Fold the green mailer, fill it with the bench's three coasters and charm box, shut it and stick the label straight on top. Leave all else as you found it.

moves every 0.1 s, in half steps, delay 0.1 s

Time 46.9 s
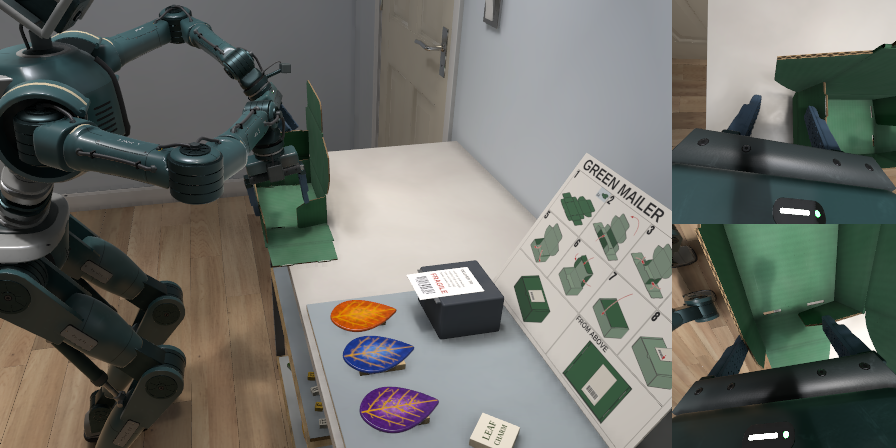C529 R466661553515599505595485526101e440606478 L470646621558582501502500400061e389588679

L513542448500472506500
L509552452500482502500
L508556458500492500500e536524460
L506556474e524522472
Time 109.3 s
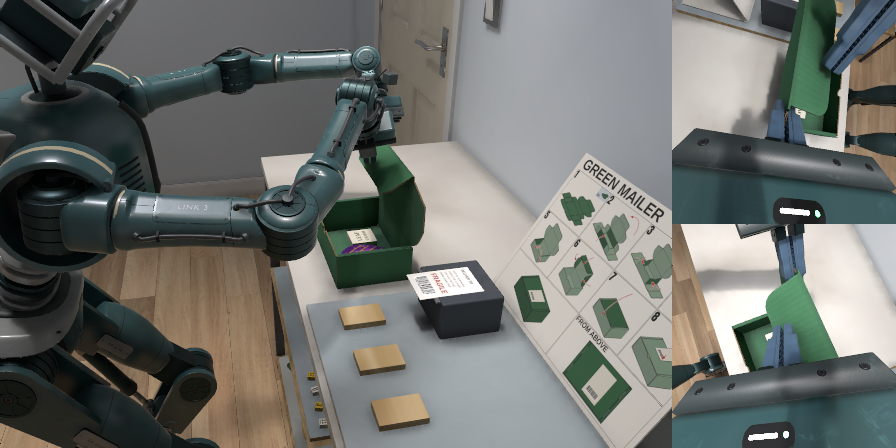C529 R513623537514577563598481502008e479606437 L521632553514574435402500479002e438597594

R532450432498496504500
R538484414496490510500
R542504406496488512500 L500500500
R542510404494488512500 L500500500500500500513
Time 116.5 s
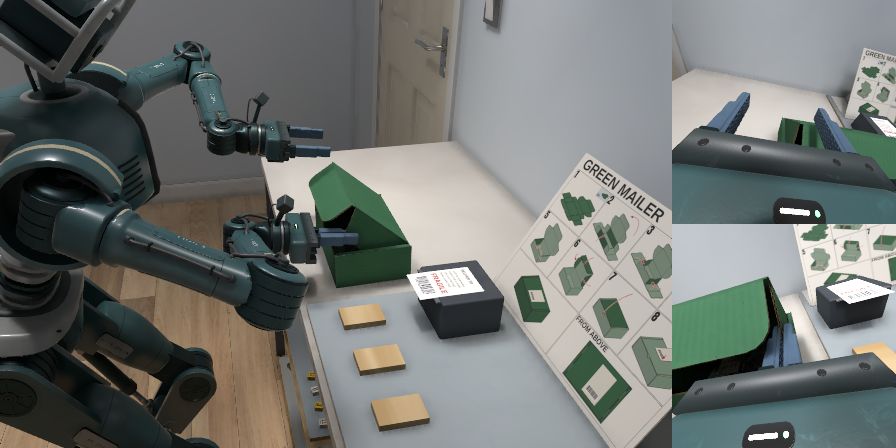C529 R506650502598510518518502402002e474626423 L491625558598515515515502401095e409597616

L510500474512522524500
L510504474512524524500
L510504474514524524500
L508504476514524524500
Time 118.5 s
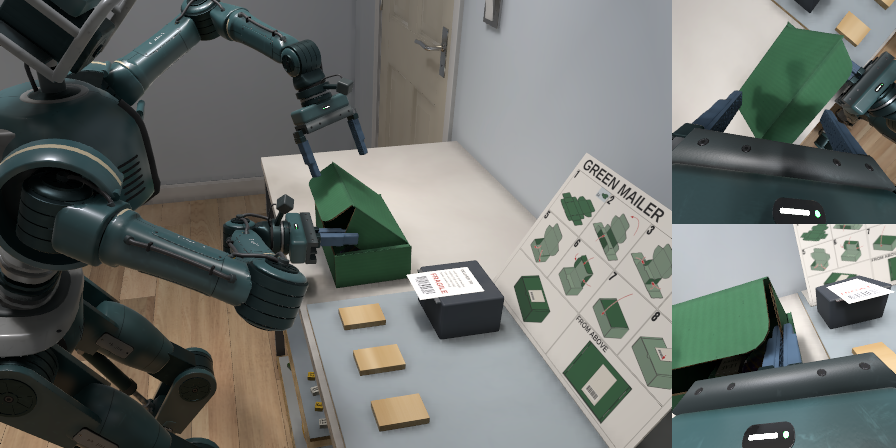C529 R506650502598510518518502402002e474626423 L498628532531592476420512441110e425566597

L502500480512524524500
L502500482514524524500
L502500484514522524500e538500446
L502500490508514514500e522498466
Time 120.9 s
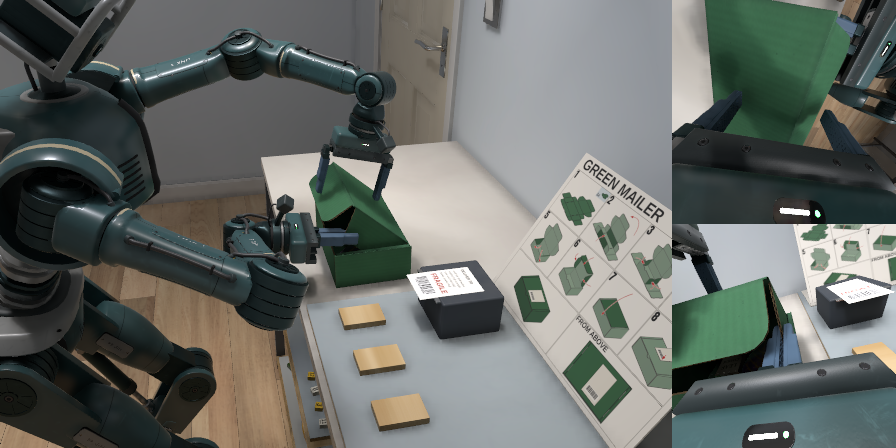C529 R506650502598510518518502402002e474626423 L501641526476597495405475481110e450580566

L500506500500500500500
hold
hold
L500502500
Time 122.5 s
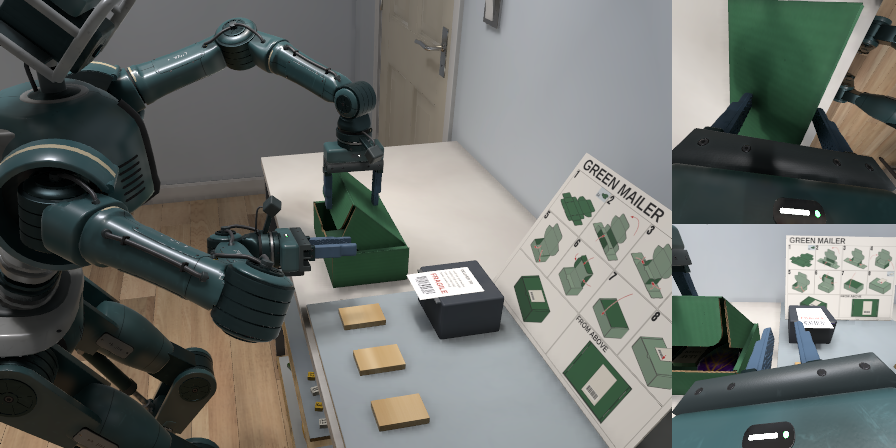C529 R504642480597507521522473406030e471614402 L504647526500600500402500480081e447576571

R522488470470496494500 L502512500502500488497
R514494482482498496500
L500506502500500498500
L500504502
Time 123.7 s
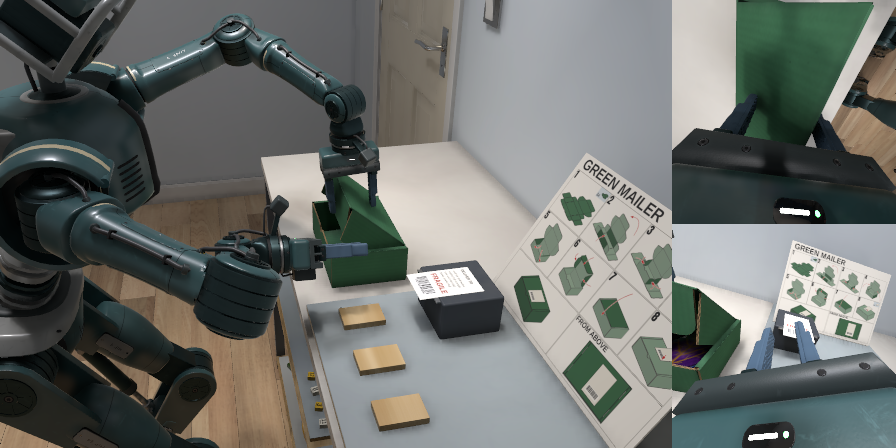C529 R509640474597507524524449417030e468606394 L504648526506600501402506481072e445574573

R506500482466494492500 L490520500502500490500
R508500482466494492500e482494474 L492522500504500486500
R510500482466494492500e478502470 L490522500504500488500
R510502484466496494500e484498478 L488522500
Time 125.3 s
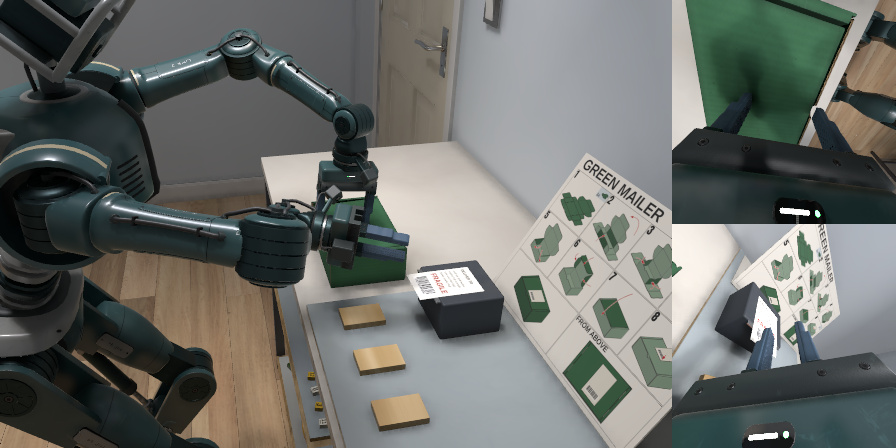C529 R528640476597515483511403476030e477602414 L499657526490599498402490481085e448581572

R534500526484530504500 L498452510498498504460e490476508
R534496528484532504500 L494444522494488498460
R532498528484532504500 L490452534490476490460
R532502528484530504500 L490462540488472488460
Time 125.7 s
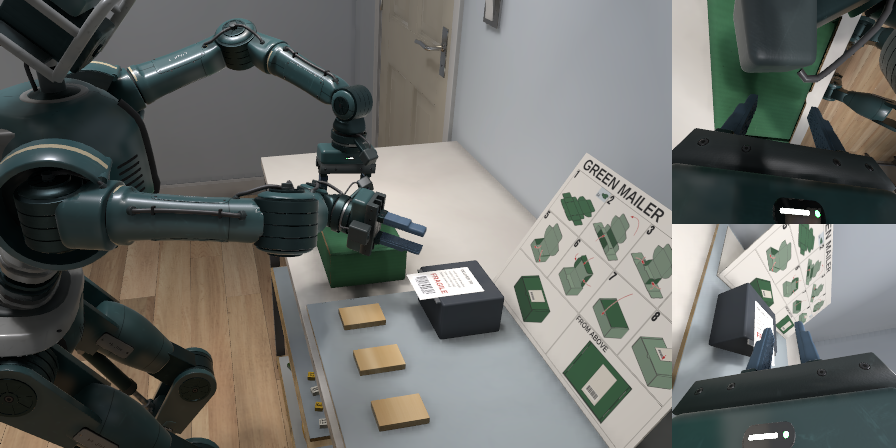C529 R535640482590514459509401486030e479603433 L498648529491599495404490475066e446577575

R530500524486528504500 L492462538490474488460
R518498514492518502500 L494476522494484494460
L498492506498494498460
L500502500500498500465
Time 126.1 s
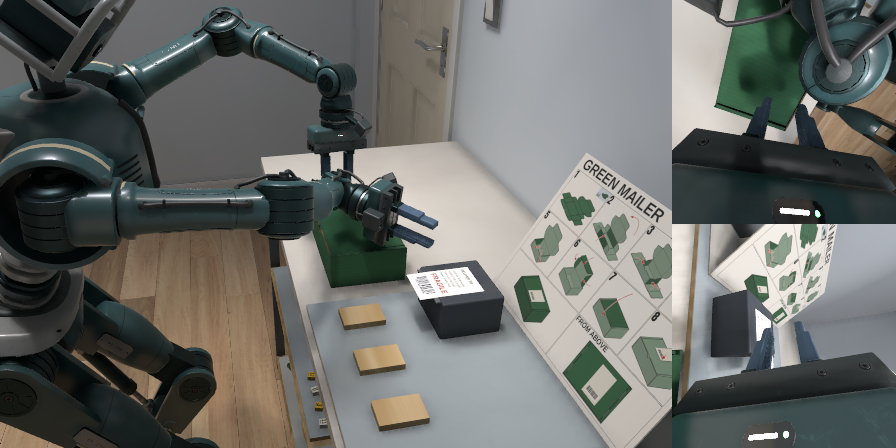C529 R540640486581512443510401493030e478607450 L496642536500599488408495461030e438573587

R502500498500498500500 L500502500
hold
hold
R488496486500486500500
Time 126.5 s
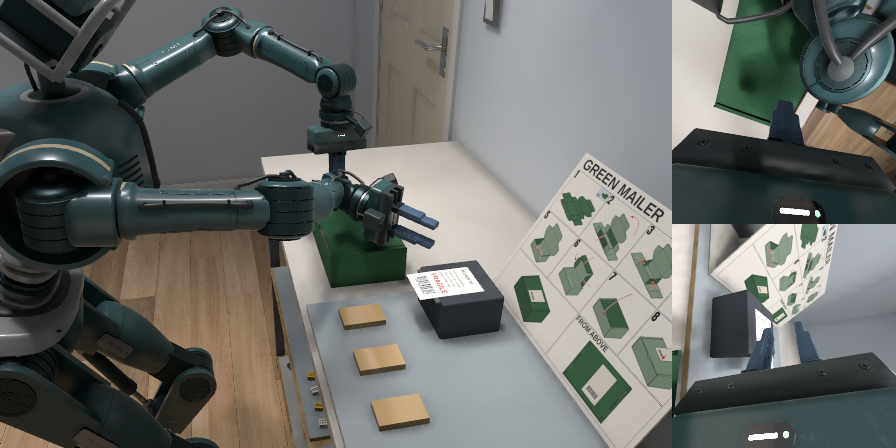C529 R540640486582512443510401493030e478607449 L496642535500599488408495460000e437573587

R474494472500470500500
R468494466500464500500
R468494468500464500500
R468496468500466500500
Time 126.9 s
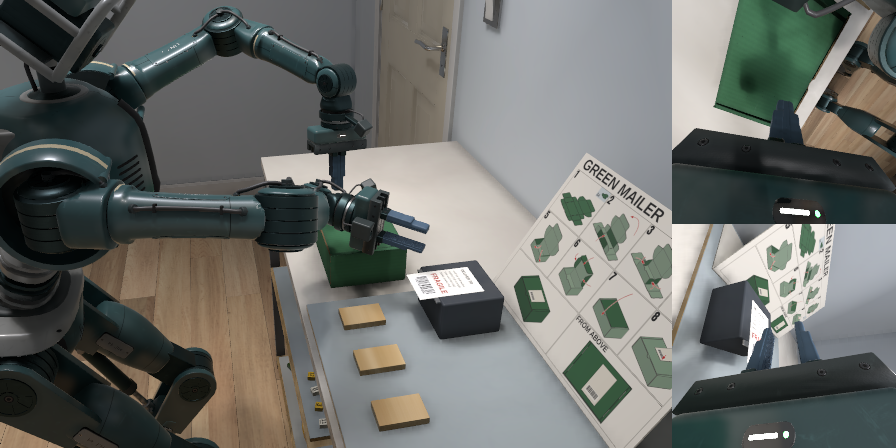C529 R535639480592512462511401495030e479603435 L496642535500599488408495460000e438573587

R468498468500466500500
R468500468500464500500
R466502468500466500500e478476418
R466502468500466500500
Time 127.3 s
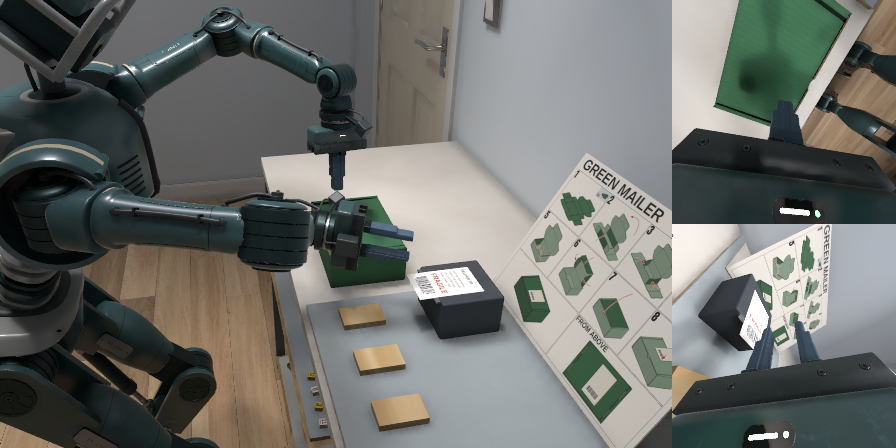C529 R527638473599512488512401499030e477598415 L496642535500599488408495460000e438573587

R466504468500466500500e462494408
R464508468500466500500e452510404
R466506472500466500500e444514408
R478502484500480500500e462510442
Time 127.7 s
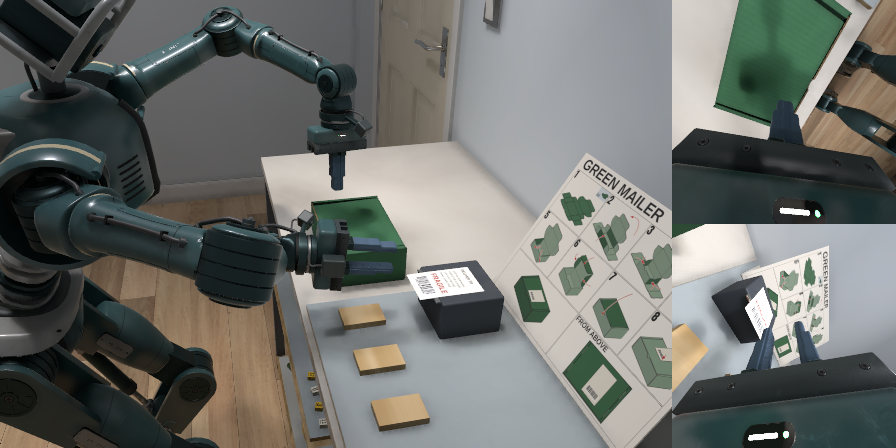C529 R519640466598513514512401502030e469596395 L496642535500599488408495460000e438573587

R492502494
hold
R502500500500500500500
hold
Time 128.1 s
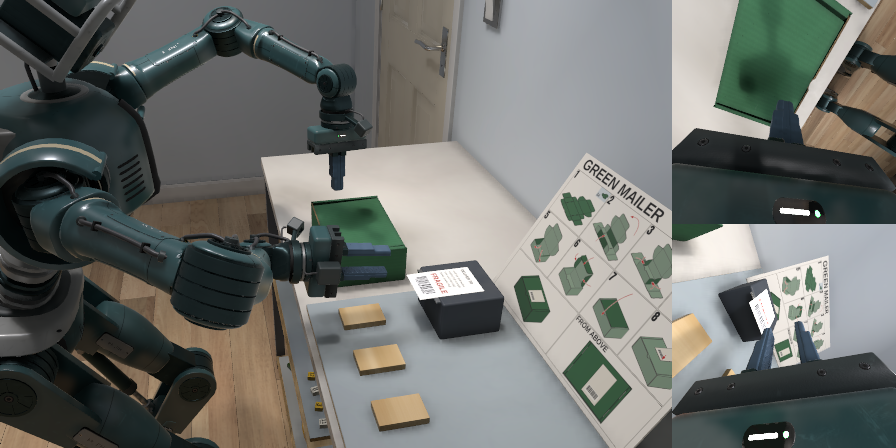C529 R518640465597513520512401503030e464598388 L496642535500599488408495460000e438573587

hold
R512520500500500500494e502518500
R524540502e502534504
R528548504500498500500
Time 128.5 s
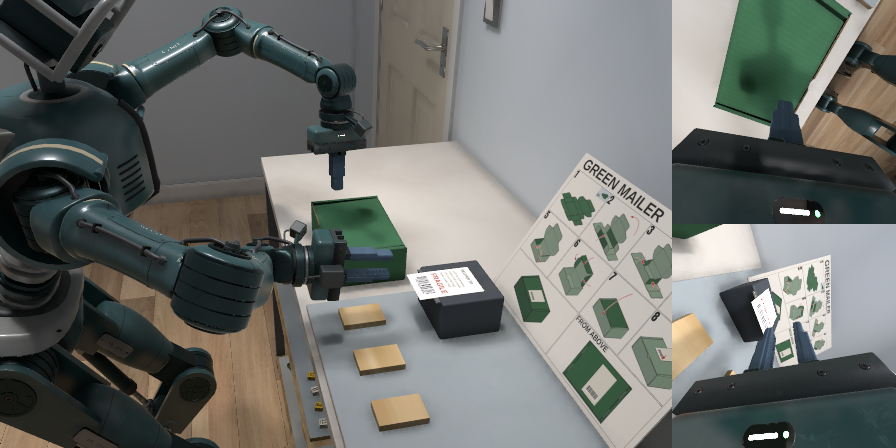C529 R519643465597513520512401503024e464599388 L496642535500599488408495460000e438573587

R528544504500498498493
R530534504
R534522504
R534512506
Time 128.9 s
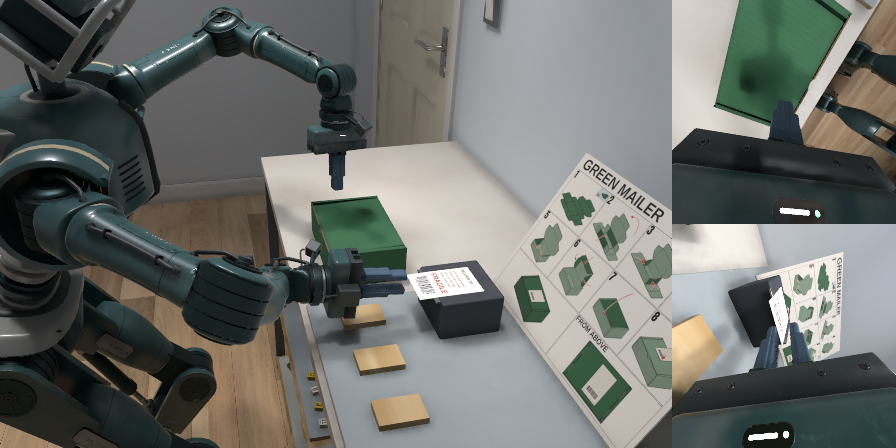C529 R526651466597512521511401503017e466605391 L496642535500599488408495460000e438573587

R532506508
R520502504
hold
R500500500
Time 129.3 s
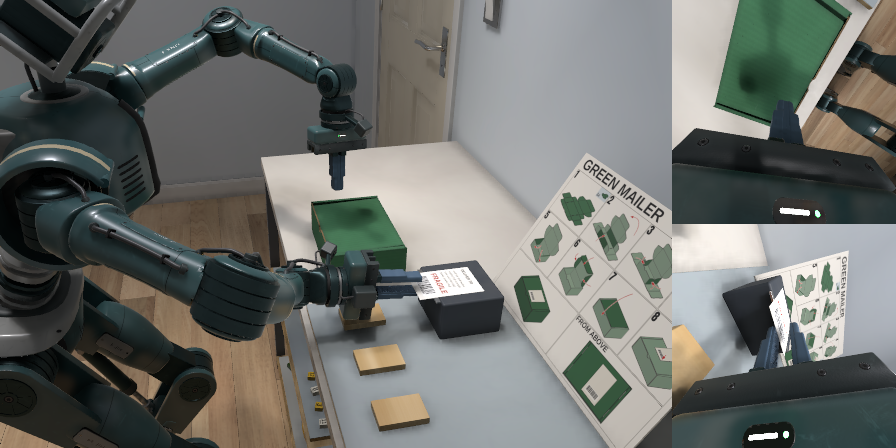C529 R532652467597512521511401503017e468606393 L496642535500599488408495460000e438573587

R500500500500500502493
hold
R500500500500500500500
R500500500500500500497
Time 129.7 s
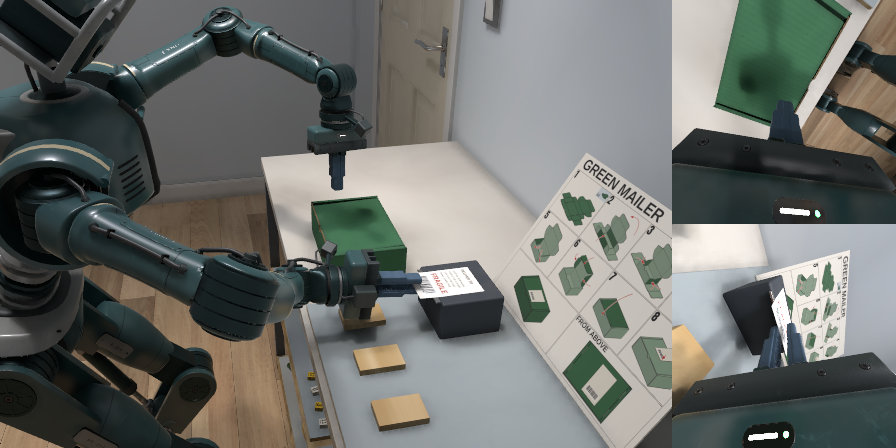C529 R532652467597513521512401503010e468606393 L496642535500599488408495460000e438573587

hold
R500500500500500500497
hold
hold
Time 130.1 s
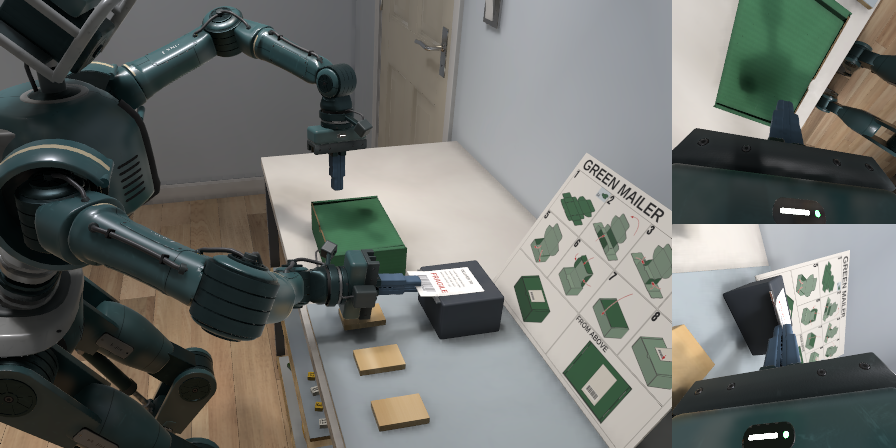C529 R532653467597513521512401503000e468606393 L496642535500599488408495460000e438573587

hold
hold
R484496496
R468488494e492492486
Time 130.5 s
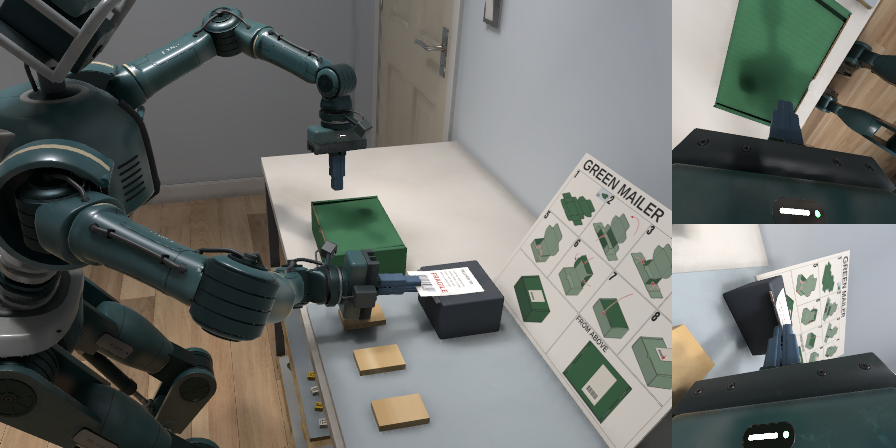C529 R532652467597512521512401503000e468606393 L496642535500599488408495460000e438573587

R454472490e488482480
R446458492
R446458508
R452464530 L502500500
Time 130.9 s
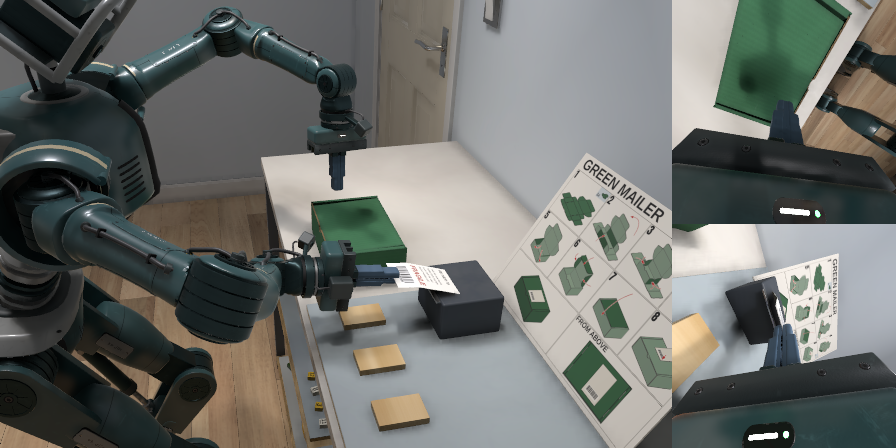C529 R521646465597513521512401503000e465603389 L496642535500599488408495460000e438573587

R460480560 L514502498496488496500e498498502
R466492584500502500500 L524504496490476490500e496498506
R468498596 L528506496488472486500e494500510
R468500598 L530506496488472486500e494502510
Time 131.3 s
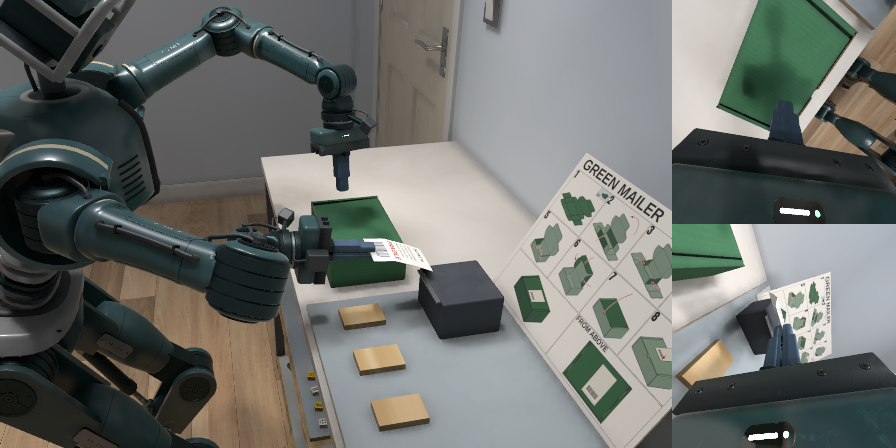C529 R512642480597513521512401503000e471604399 L500642535506598484414497450000e437573587

R468500598 L530506496488472488500
R470498598500502500500e522526610 L528506496490472488500
R470498598e514520612 L528504496490472486500
R468500596e504520608 L530502496488472486500
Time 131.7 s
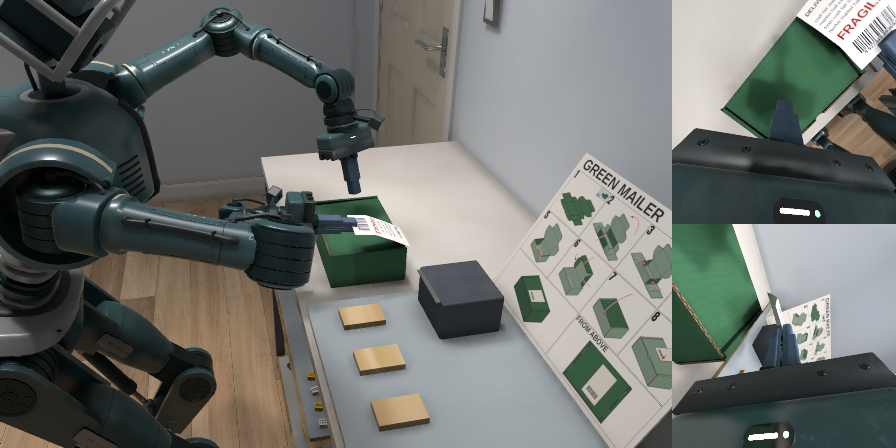C529 R505641502597513519512401503000e478610423 L506644534520596479426501432000e436573589

R470502592e496520598 L530504498488472486500
R472508580500500500500e490522586 L530506496488472486500
R480526550e488526556 L530506492490472488500
R488544520e490528526 L530512486492476490500
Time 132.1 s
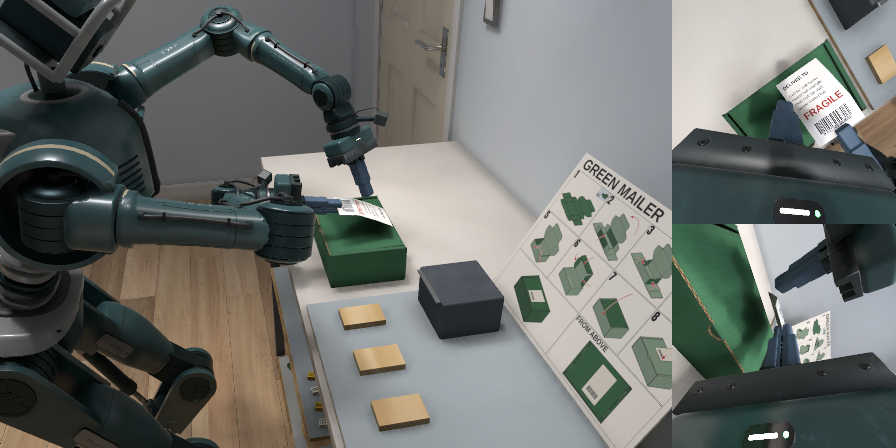C529 R498643520597512519512401503000e478614444 L513645533535591476443501418000e436573589

R492546504 L536526466494484492500
R492538500 L536540452
R496522498 L522528464
hold
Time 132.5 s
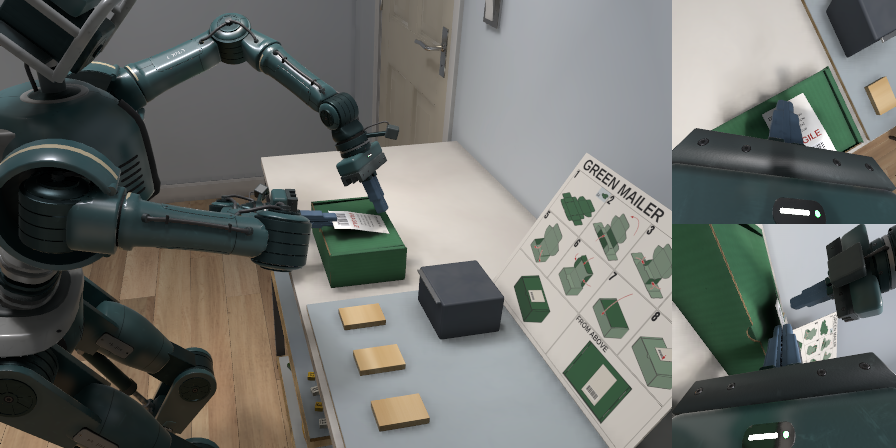C529 R496652521597512519512401503000e475620448 L520651526540589477451500413000e441576582

L500498500
hold
L500504500
L500518500
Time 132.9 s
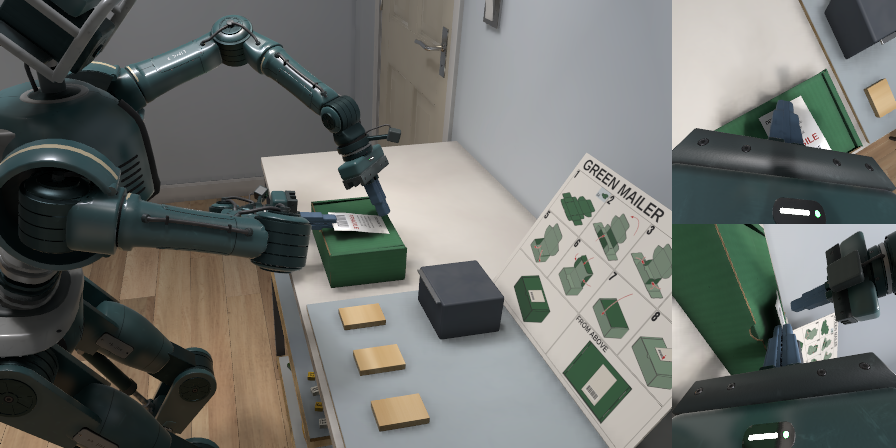C529 R496652521597512519512401503000e475620448 L521651525541588477451500413000e442576581

L500532500e506508494
L500532500
R500500500500500500512 L500524500
R498496500
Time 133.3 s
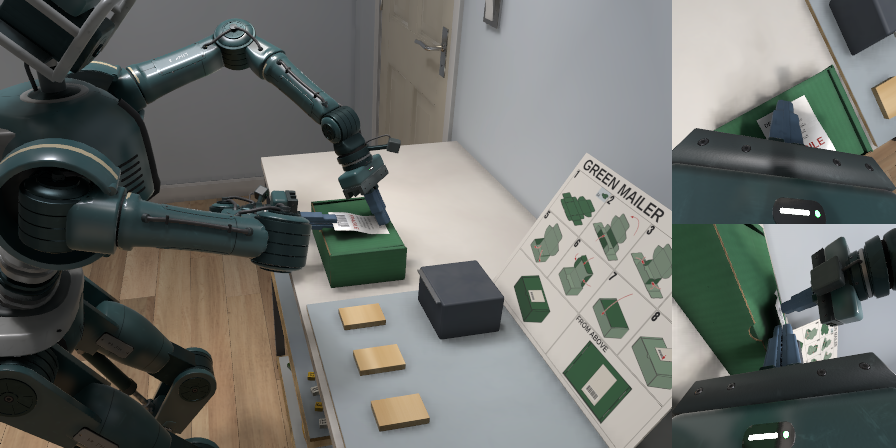C529 R496652521597512519512401503000e475620448 L521657525541588477451500413000e444578580

R492494500502500502500 L498514502
R472494494508494510500
R448498490512486520500
R444506488514482524500e504504466
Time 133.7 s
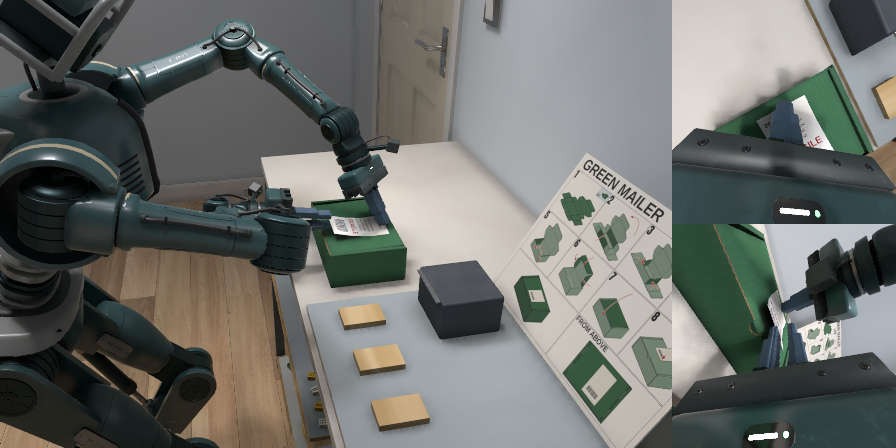C529 R492651520596517523517402499012e476620447 L521657525542588477451500413000e444578580

R454516490516482524500e502506464
R474530492516482526500
R490544494516482526500
R500548494514486522500
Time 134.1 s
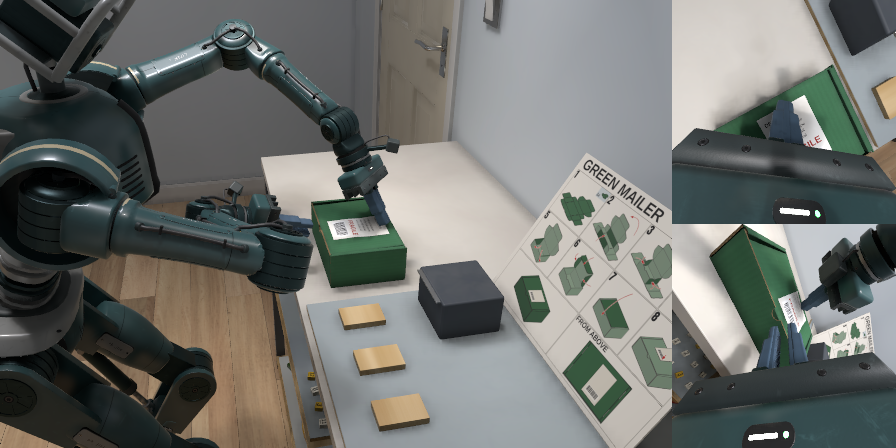C529 R483656518587531539537407492012e476622438 L521657525542588477451500413000e444578580

R506542496512488518500 L496514500
R516528500508492510500 L480514498e496502508
R524518504502496504500 L462514496e492504518
R518508504 L452514494
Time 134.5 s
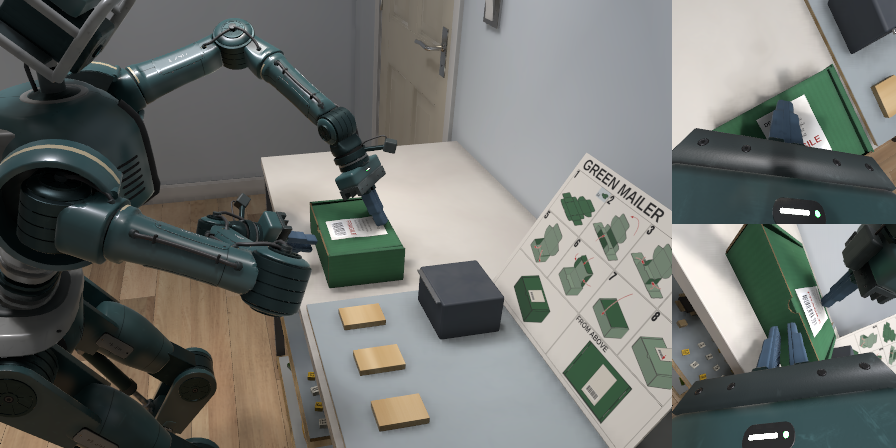C529 R485664517580537548547413488012e475624428 L518657525542588477451500413000e443578581

L450516490
L446516490e490496514
L446516490e490506520
L448516490e490504518
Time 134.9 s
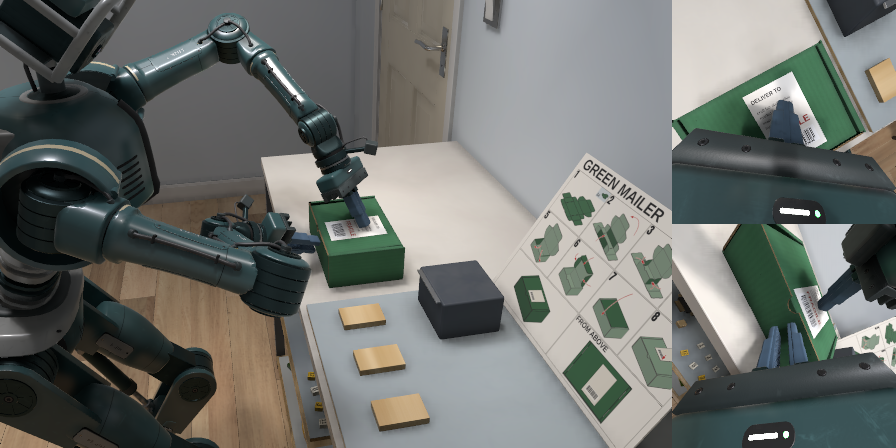C529 R486664518579537548548413489012e475624427 L509657523543588477451501413000e440576585

L446516490
L444516490
L448516492
L466516494
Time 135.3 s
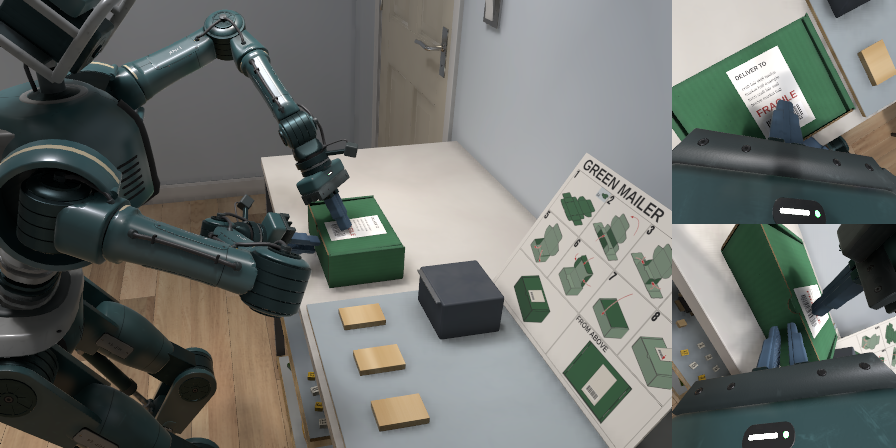C529 R486664518579537548548413489012e475624427 L500657521543587477451501413000e438575588

L482514498
hold
L492514500500500504500
hold
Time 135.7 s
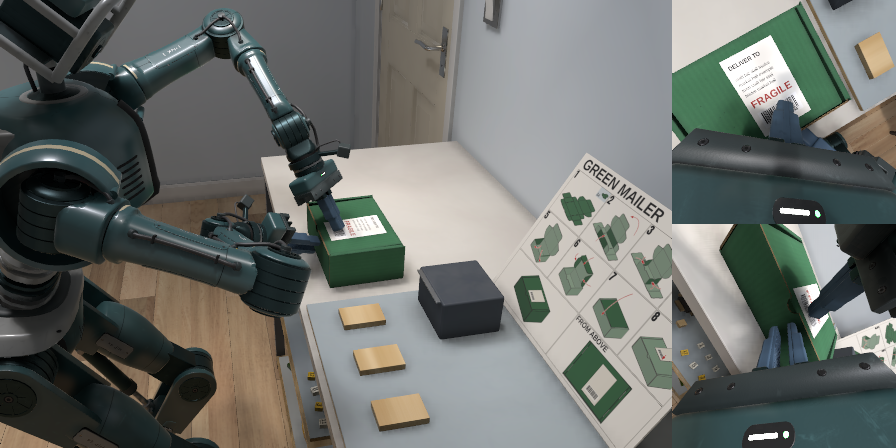C529 R486664518579537548548413489012e475624427 L497657521542588477451501413000e437574589

hold
R500478474498498506540e504472470 L486482522500500504540
R496458444496494514540e504444432 L478452548500500504540
R502450430494490522540 L474438568500500502540
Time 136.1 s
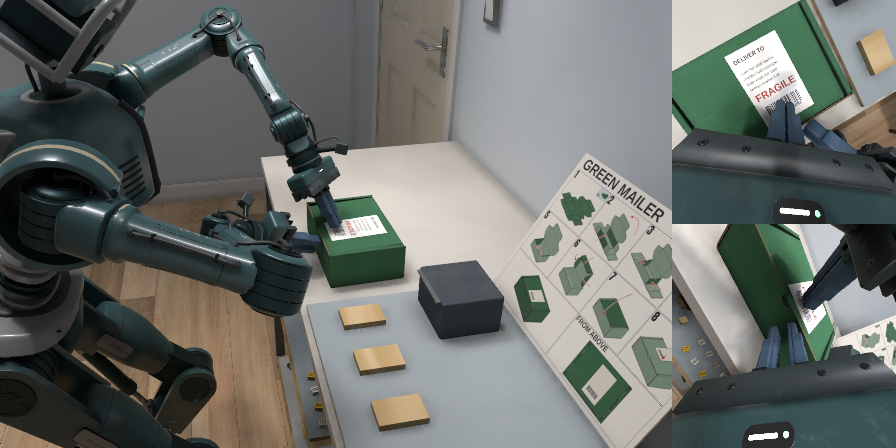C529 R486661514577541548551415490017e476622425 L495654524541588477451500413005e435573590

R514456428490488528540 L464450582500500502540e424484566
R520458428490488532539 L464458590500500500540e416496568
R520458430490488532500 L464458590500500500540e412522572
R520456428490488532500 L464458590500500502533e412534566
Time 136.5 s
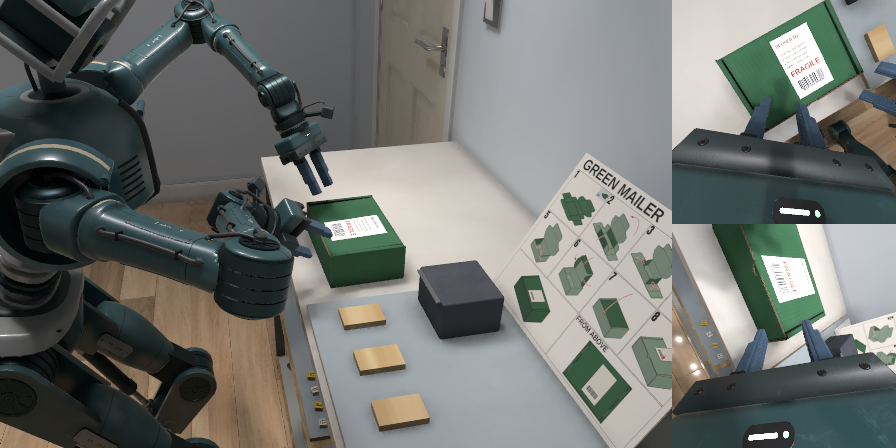C529 R489651498562559551569427501053e472605401 L488643542541588477451500413041e418570604

R518458432492488530500 L466462584e418526550
R510474460498492518500 L478476550
R502492488500498506500 L492494518502500500500
hold
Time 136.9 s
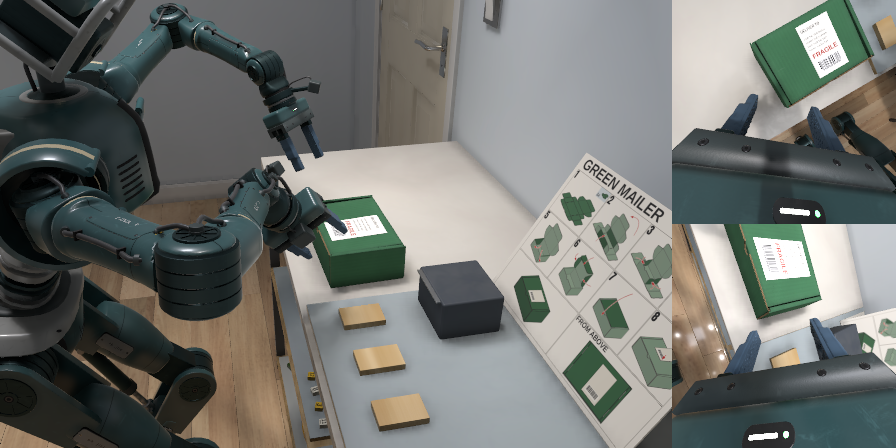C529 R492643487548570553579440509070e461592384 L482636556541588477451500413070e402576615

L502500500
hold
hold
hold
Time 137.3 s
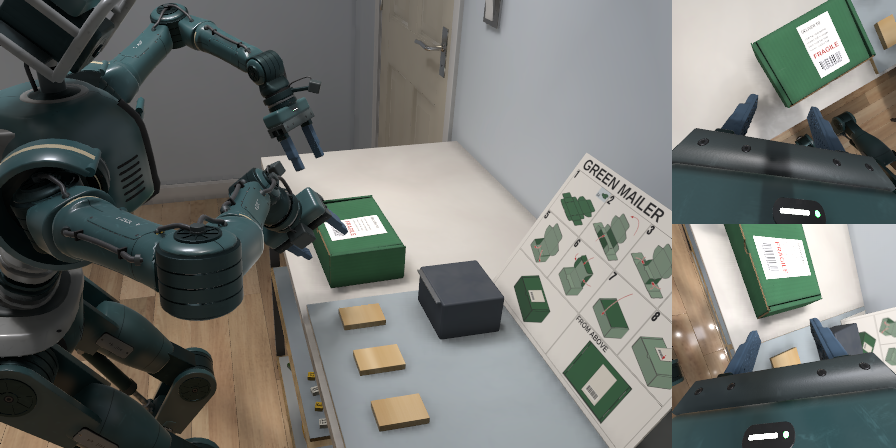C529 R492644487548571552579440509070e461592384 L482636556541588477451500413070e402576615

hold
hold
hold
hold
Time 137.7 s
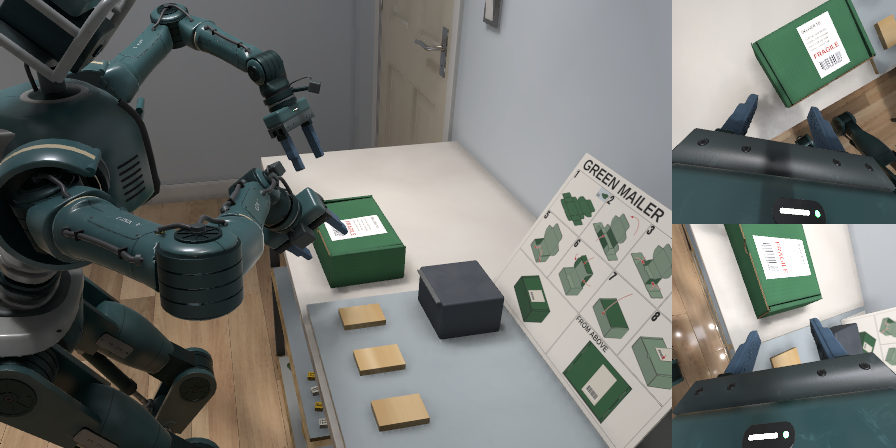C529 R492644487548571552579440509070e461592384 L482636556541588477451500413070e402576615

hold
hold
hold
hold
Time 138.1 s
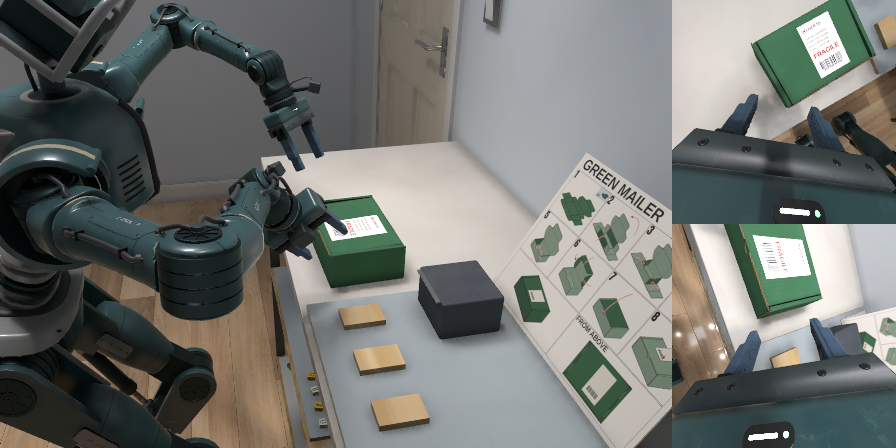C529 R492644487548571552579440509070e461592384 L482636556541588477451500413070e402576615

hold
hold
hold
hold
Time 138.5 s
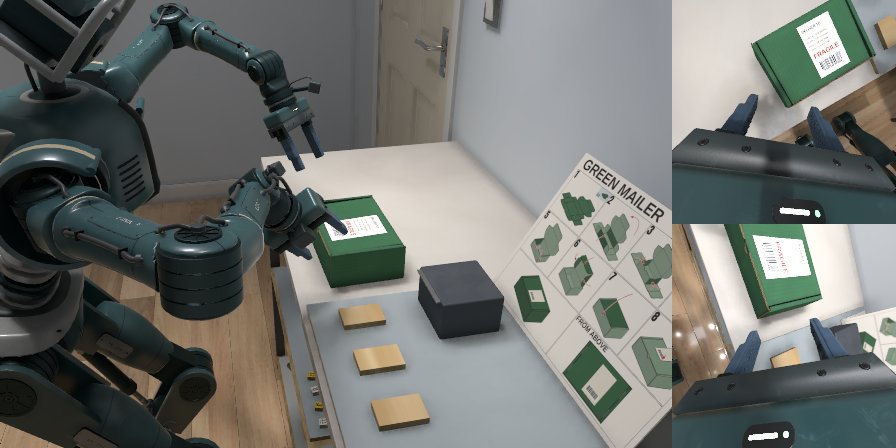C529 R492644487548571552579440509070e461592384 L482636556541588477451500413070e402576615

done
